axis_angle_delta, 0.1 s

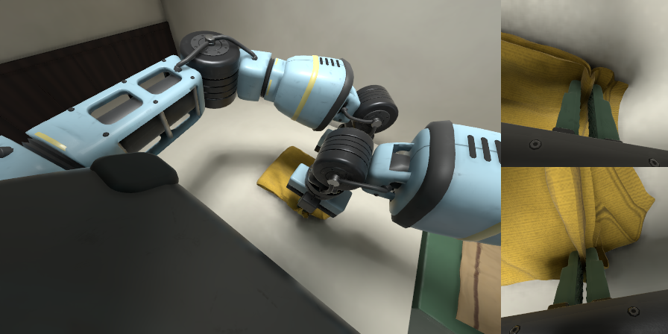R 426 47 28, 7 6 -100, 0 -100 -6, 6. L 555 44 28, -5 5 -100, -1 -100 -5, 10. Base. Head 38 53. Camera 201 45 427, 48 37 -80, 61 -79 0

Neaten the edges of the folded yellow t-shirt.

right position: 0.0 0.0 -0.3; gripper: 0.4
left position: 0.0 0.0 -0.3; gripper: 0.7
base: 0.0 0.0 0.0
